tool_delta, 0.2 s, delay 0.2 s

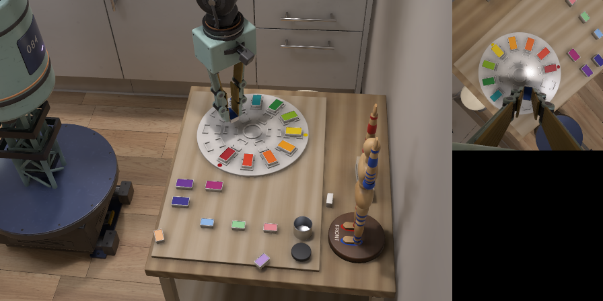R -57 1046 1061, 0 100 -2, -84 -1 -54, 23. Camera 1129, -5 75 66, 100 6 0

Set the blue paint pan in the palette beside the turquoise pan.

R447451511501498520494
